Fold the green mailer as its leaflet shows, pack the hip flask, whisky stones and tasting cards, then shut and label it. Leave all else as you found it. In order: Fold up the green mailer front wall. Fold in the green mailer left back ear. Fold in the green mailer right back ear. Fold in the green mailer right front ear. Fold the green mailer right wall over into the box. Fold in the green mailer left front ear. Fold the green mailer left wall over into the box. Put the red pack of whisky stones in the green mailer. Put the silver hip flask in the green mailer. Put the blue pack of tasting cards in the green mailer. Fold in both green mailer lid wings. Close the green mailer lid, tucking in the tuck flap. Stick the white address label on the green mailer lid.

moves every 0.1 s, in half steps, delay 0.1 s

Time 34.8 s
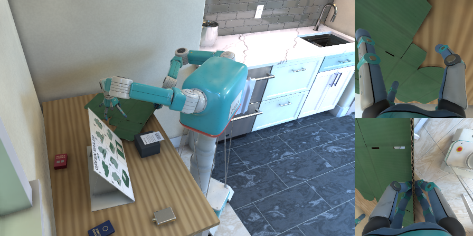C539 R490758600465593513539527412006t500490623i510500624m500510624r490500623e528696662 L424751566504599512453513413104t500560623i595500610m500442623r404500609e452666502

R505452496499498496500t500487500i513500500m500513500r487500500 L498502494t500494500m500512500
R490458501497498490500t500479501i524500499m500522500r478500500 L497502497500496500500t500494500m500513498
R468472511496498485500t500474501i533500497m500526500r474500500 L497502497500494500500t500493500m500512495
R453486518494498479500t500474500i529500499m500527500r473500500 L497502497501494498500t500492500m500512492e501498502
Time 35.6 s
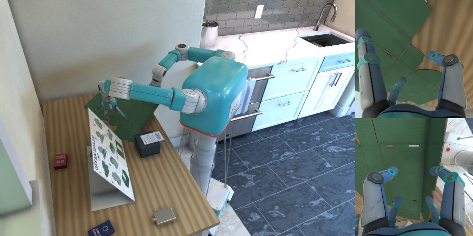C539 R478748605484599505544512411101t500443624i558500623m500557624r444500624e526691661 L422753565505599514461515409057t500542622i595500610m500471612r404500608e452667501

R447498519494500479500 L497504497500494500500t500489490m500506499
R455508517495500483500 L497504497502494499500t500489493m500506500
R472520512497500490500 L499504496501494498500t500492496m500505500
R485532506499500496500 L497504497501494498500t500494499
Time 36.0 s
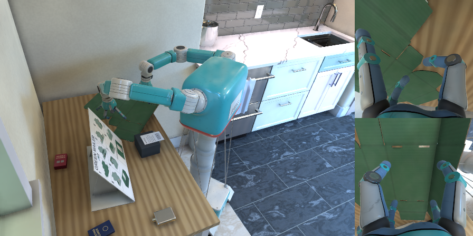C539 R468749609499600501545502411118t500434623i566500623m500565624r435500623e524692654 L422754564505599515464516408035t500528612i595500610m500480611r404500608e452668501

R496538501 L498508499502496499500t500495500m500503500
R500538500500500500500 L499510496502496499500t500495500
R502538499 L499512496500496500500t500494500m500501500
R502536499 L499512496500496500500t500495500
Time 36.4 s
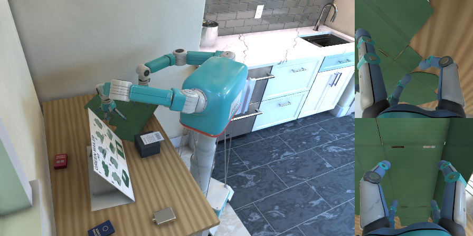C539 R467756610500600501545500411118t500434623i566500623m500566624r435500623e524696653 L421756564506599516467517407026t500523611i595500610m500483611r404500608e452670501

R502536499 L499512498t500500499m500501499
R500536500 L499512498500498500500t500499498i501500499m500505497r502500501
R502534499 L502512499t500498500m500500499r499500500
R502530499 L502512499t500498499m500502499r500500501
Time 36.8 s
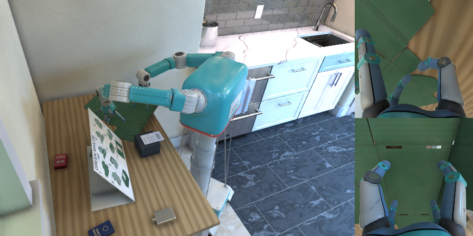C539 R466765610500600501545501411118t500434623i566500623m500566624r435500623e524701651 L420759564505599516469517406022t500519611i595500610m500484610r404500609e451672501

R502524499 L502512499t500496499i499500501m500504498r502500502
R502518499 L502514499t500499500i503500498m500498501r500500501
R502516499 L502514499t500500501r499500499
R500514500 L502512499
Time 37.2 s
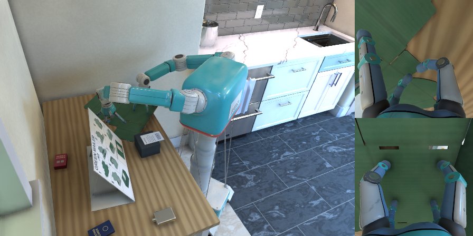C539 R467771610500600501545501411118t500434623i566500623m500566624r435500623e525704650 L421763564505599516469517406016t500516610i594500610m500486609r406500611e451674502

R502514499 L500506500r498500498
R502514499r499500500
hold
Rt500500501r498500500
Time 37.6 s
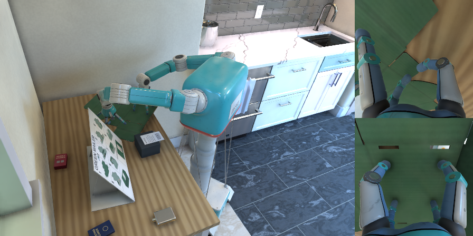C539 R466771610500600500545500411119t500434623i567500623m500566623r435500623e525705650 L421765564505599516469517406020t500517611i595500610m500483611r404500608e451675503

Ri498500501 L499502498
Rm500499500 L502522501502500499500
Rm500499499 L505544503e497524511
Rt500501500r497500500 L505542503e497520518
L501526504500498500500e497514511
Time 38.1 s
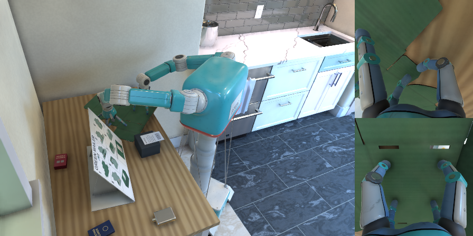C539 R466771610499600501545501411119t500434623i567500623m500566623r435500623e525705650 L421770564505598517469518406020t500517611i595500610m500483611r403500608e450678504

L500512506
Ri497500501m500501501 L503504512
Rr497500499 L506502515t500501502
L506502515
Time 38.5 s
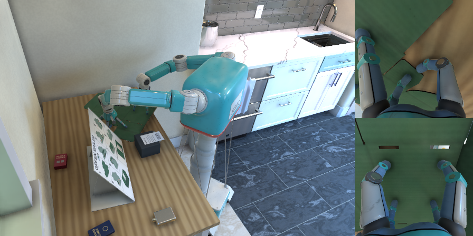C539 R466771610499600501545501411118t500434623i566500623m500566623r435500624e525705650 L422773566505598517470518406019t500516609i595500610m500483611r403500608e450680506

L505494511t500501503
Rr497500499 L505488511
L505482511
Rm500499500 L503476512t500497499
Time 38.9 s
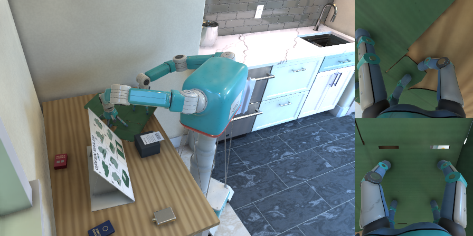C539 R466771610500600501545501411119t500434623i566500623m500566623r434500623e525705650 L422772567505599516470517406023t500520613i595500610m500483611r403500608e450679507

Ri497500501r501500501 L504470513t500495497
L505468517t500494496
Ri496500501 L507468523t500492496
Rr502500500 L510468528t500491495
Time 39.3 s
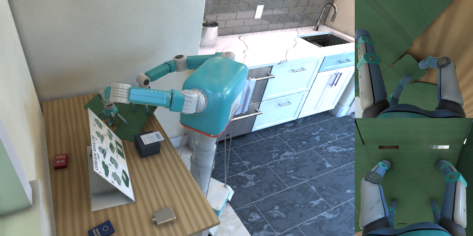C539 R466771610500600501545501411119t500434623i566500623m500566623r432500623e525705650 L422767568505599516471517406026t500522615i595500610m500483611r403500608e451676506

L514468535t500490494e502482520
Rr503500501 L517472543t500489494e503484524
Ri495500501 L518480549t500489494e501492533
L521490552t500491497e500500537
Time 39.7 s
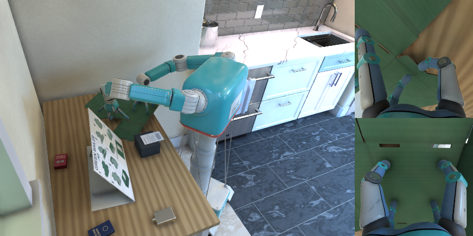C539 R467771610500600501545501411120t500433623i567500623m500566623r434500623e525705650 L424760573505599516471517406022t500519610i595500610m500483611r403500608e451672509

Rt500502500i494500501m500498501 L520502555e502506541
Rt500503501 L519510551t500502505e502512541
L516516549t500506509e503514545
Ri493500502r503500501 L514518548t500508508
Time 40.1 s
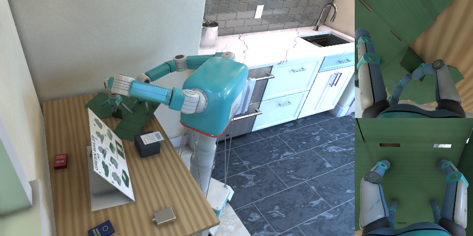C539 R467771610500600501545501411120t500433623i567500622m500566623r434500623e525705650 L428759585505598517470518406012t500509606i595500610m500483611r403500608e452673519

L515520546t500507506
Rt500503501m500497501 L514528540t500506504
L510534535
Rt500504501i493500502 L508536529t500503501
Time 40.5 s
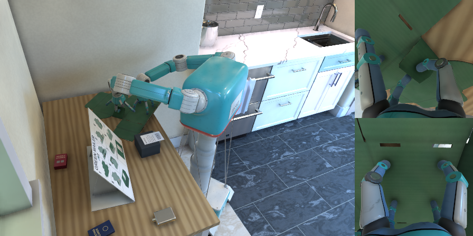C539 R467771610500600501545501411120t500433623i567500623m500567623r434500623e525704650 L431763593506598517470518406020t500516612i595500609m500483611r403500608e452676526

L505524517
hold
Ri493500503 Lt500499499
Rm500496502r503500501
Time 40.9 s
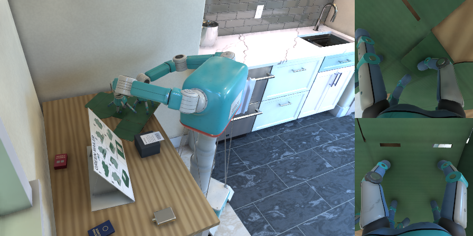C539 R467771610500600501545501411120t500434623i567500623m500567623r434500623e525704650 L432769597506598517470518406022t500519613i595500609m500483611r403500608e453681530

Ri492500503
Ri492500502 Lt500499499
Rm500496501 L498500501t500499499
Lt500499499
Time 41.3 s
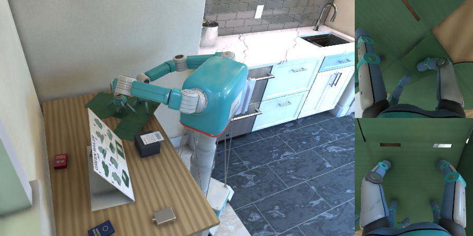C539 R466771610500600501545501411119t500434623i566500623m500566624r434500623e525704650 L432769597506598517470518406021t500518612i595500609m500483611r403500608e453681530

Lt500499500
Lt500499500
hold
Ri491500502
L496486495
Rt500504500i491500501 L495462489
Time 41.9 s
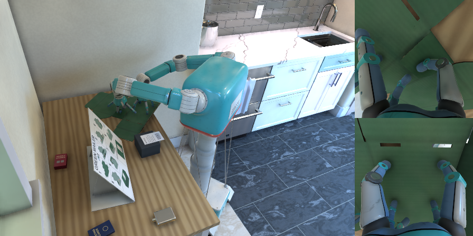C539 R466771610500600501545501411119t500434623i566500623m500566623r434500623e525704650 L432769597506598517470518406020t500516611i595500609m500483611r403500608e453681530

Rm500495500 L493442483e499456475
Re500504500 L494436481500502500500e498454478
Rt500503501m500495501 L486440475497508503500e500460473
Ri491500502 L476446467493518506500e500468479
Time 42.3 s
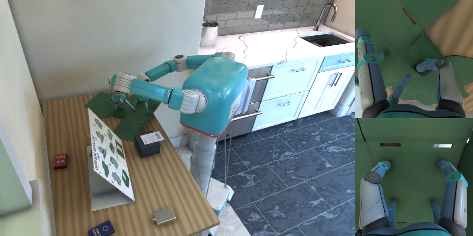C539 R466771610500600501545501411117t500435623i566500623m500565623r434500623e524704650 L431759594505598517470518406019t500516611i595500609m500483611r403500608e453674526

Rt500502501 L469458465493526510500
L467470466491530513500
L467478466489530514500
Rr503500502 L467482466489532514500
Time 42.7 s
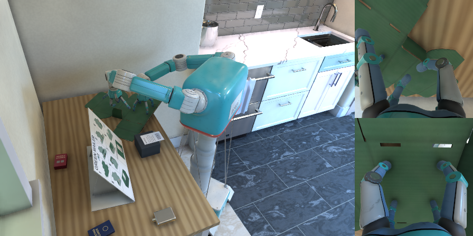C539 R466771610500600501545501411116t500435623i565500623m500565623r434500623e524704650 L424749586499599510451509413019t500516611i595500609m500483611r403500608e453667520

Rt500501501i492500503 L473484472493524510500
Rm500497502 L488492487495512504500
R502514499499500498500r503500501 L497498497498504501500
hold
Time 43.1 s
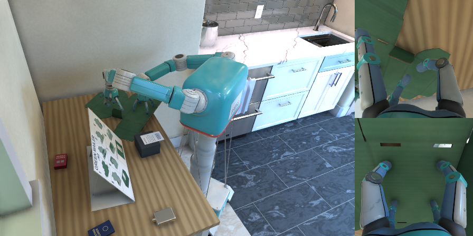C539 R466771610499600501545501411116t500436624i565500623m500565623r435500624e524704650 L420747581495600506439501421019t500516611i595500609m500483611r403500608e453666519

Ri493500502
Rt500499500m500498500r503500500 Lt500503502i500500499m500498502r501500501
Lt500514510i495500504m500486510r507500506
Ri493500501m500499500 Lt500531514i487500509m500466515r515500511
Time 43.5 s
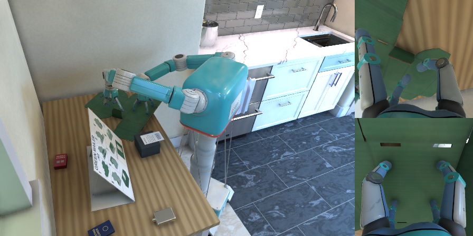C539 R466771610500600501545501411116t500435624i565500624m500565624r435500623e524704650 L420747581495600506439501421027t500520615i593500612m500480614r405500609e453666519

Lt500546510i482500511m500452511r520500513
Ri494500501 Lt500539503i484500508m500457503r518500510
Rt500499499 Lt500527497i491500503
Rm500499500 Lt500512498i498500500
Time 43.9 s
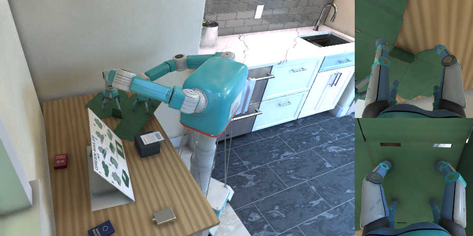C539 R466771610500600501545501411116t500435624i564500624m500564623r435500623e524704650 L420747582495600506439501421123t500567624i572500625m500431625r425500622e453666519

Ri495500501m500500501r502500500 Lt500505499
Rt500499500m500501500r502500501
L494498502501504502500t500495499i496500499m500504499r506500500
R502518499i495500501 L485500504502512508500t500495500
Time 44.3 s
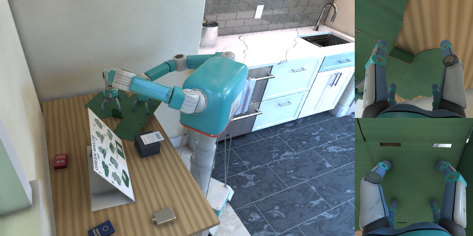C539 R466771610500600500545500411117t500435623i565500623m500565624r435500623e524704650 L420747582495600506438501421126t500572623i572500624m500428624r427500623e453666519

Rt500499500i496500501 L479502506501518510500t500495500r505500500
L475504507501520512500t500496500i496500500m500504500r505500500e501500510
L475504507501520512500i495500500m500505500r505500500
L475502507501520512500t500498500m500505500r505500500
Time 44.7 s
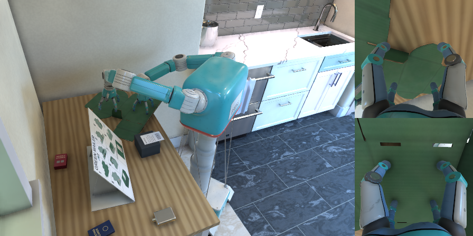C539 R466771610500600500545500411118t500434623i565500623m500565623r435500623e524704650 L414747583487599508427496431116t500565623i565500623m500435623r436500623e453667520

Rm500501500 L477502507501520512500t500497500i496500500m500504500r505500500
Ri496500502r501500501 L477502507503520512500i496500500m500504500r505500500
Rm500501499 L477504507503518510500t500497500i496500500m500504500r505500500
Rm500501499 L478506504501518510500t500497500i496500500m500504500r505500500
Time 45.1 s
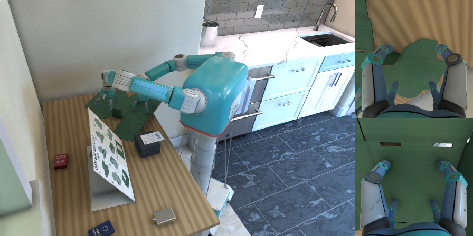C539 R466771610500600500545501411119t500434623i565500623m500566623r435500623e524704650 L409748585480597512419490442108t500562623i560500623m500440623r442500623e453669520

L481508506500516508500t500497500i496500500m500504500r505500500
Rr499500500 L485510504502514506500t500497500i496500500m500504500r505500500
Rt500501500 L488514503501510504500t500497500i496500500m500505500r505500500
Rm500500501 L492516502500508500500t500496500i496500500m500505500r505500500
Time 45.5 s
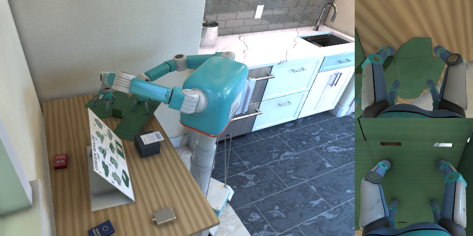C539 R466771610500600501545501411119t500434623i566500623m500566623r436500624e524704650 L406750586477596515414487450101t500558623i556500623m500444623r447500623e452671521

L497516503t500496500i495500500m500505500r505500500
Rr498500500 L498516501499502498500t500496500i495500500m500505500r505500500
Rm500499500 L500516500t500496500i495500500m500505500r505500500
Ri496500501 L500516500499500496500t500496500i495500500m500505500r505500500
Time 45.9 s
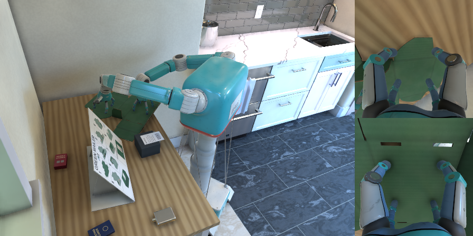C539 R466771610500600501545501411119t500434623i566500623m500567623r435500623e524704650 L405754586478596515413487453090t500554623i551500623m500450623r452500623e452674521

L500514500499500496500t500496500i495500500m500505500r505500500
L502516499499500496500t500496500i495500500m500505500r505500500
Rr497500500 L500516500499500496500t500496500i495500500m500505500r505500500
L500516500499500496500t500497500i495500500m500505500r505500500
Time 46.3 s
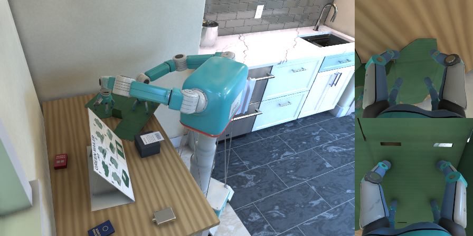C539 R466771610500600501545501411118t500434623i565500623m500566623r435500623e524704650 L406758586481597514412489453080t500549623i545500623m500455623r458500623e452677522

L502514499499500496500t500496500i495500500m500505500r505500500
L501514498499500496500t500495500i495500500m500505500r505500500
Ri497500502r497500499 L502512499499500496500t500495500i495500500m500505500r505500500
L504510499499500496500t500495500i495500500m500505500r505500500
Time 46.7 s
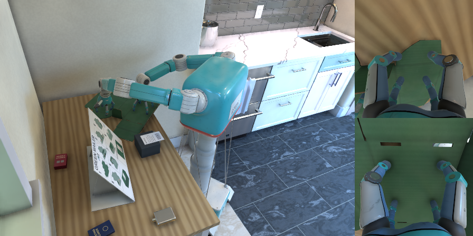C539 R466771610500600501545501411118t500434623i565500623m500566623r435500623e524704650 L406761586484598513412491453068t500543623i539500623m500461623r464500623e452680524

Rr496500499 L506508498497500497500t500495500i495500500m500505500r505500500
L508504498497500497500t500495500i495500500m500505500r505500500
Ri497500501 L508502498499500496500t500495500i495500500m500505500r505500500
L505500496499500496500t500495500i495500500m500505500r505500500e501496502
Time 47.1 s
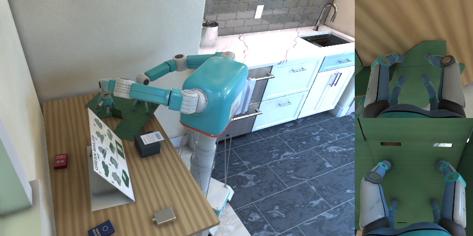C539 R466771610500600501545501411118t500434623i565500624m500566623r435500623e524704650 L408763586486598512412493454058t500538623i535500623m500466623r469500623e452681524

Rr496500500 L505500496499500496500t500494500i495500500m500505500r505500500
L508498498499500496500t500494500i495500500m500505500r505500500
R504518501r496500500 L507500496499500496500t500494500i495500500m500505500r505500500
L502498499t500494500i495500500m500505500r505500500
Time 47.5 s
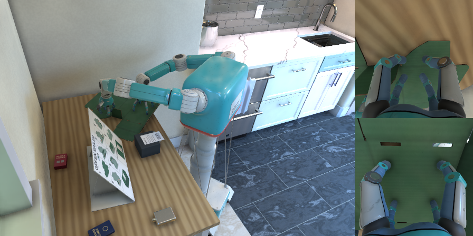C539 R466771610500600501545501411118t500434623i565500623m500566623r434500623e524703650 L410763585489599511412495454044t500530623i528500623m500472623r475500623e452680524

Lt500494500i495500500m500505500r505500500
Ri498500501r497500499 Lt500494500i494500500m500505500r505500500
Lt500494500i494500500m500505500r505500500
Rr498500499 Lt500494500i494500500m500506500r505500500
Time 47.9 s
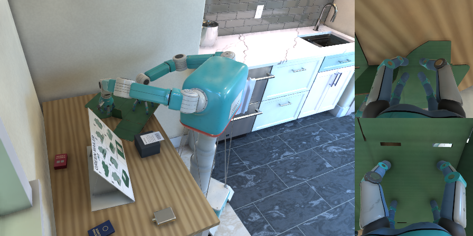C539 R466771610500600501545501411118t500434623i565500623m500566623r433500623e524703650 L410763585489599511412495454033t500523623i523500623m500477623r480500623e452680524

Lt500494500i494500500m500506500r506500500
Lt500494500i494500500m500506500r506500500
Rr499500500 Lt500494500i494500500m500506500r506500500
Lt500494500i494500500m500506500r506500500
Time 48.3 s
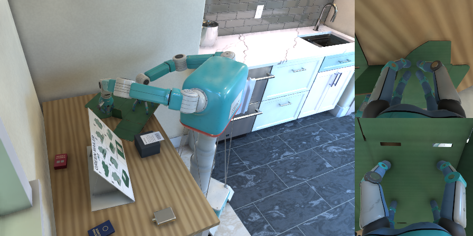C539 R466771610500600501545501411118t500434623i565500623m500566623r433500623e524703649 L410763585489599511412495454019t500516624i516500624m500484624r486500624e452680524

Ri499500500 Lt500494500i494500500m500506500r506500500
Rr500500501 Lt500494499i494500499m500506499r506500499
Rr500500501 Lt500494499i494500499m500506499r507500499
Rt500500501i499500501 Lt500495500i494500500m500506500
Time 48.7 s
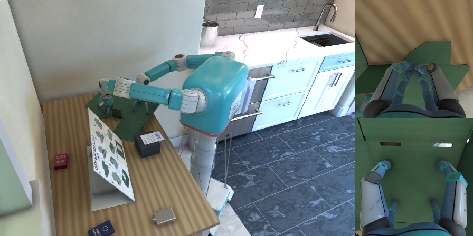C539 R466771610500600501545501411118t500434623i565500623m500566623r433500623e524703650 L410763585489599511412495454004t500508623i509500623m500491623r493500624e452680524

Rr501500500 L504498499500502500500t500495500i495500500m500505500
L516498504496504501500t500497499i497500499m500504499
L524496505492504502500t500494497i492500496m500508496r510500496
L526494503i491500495m500509495r510500495
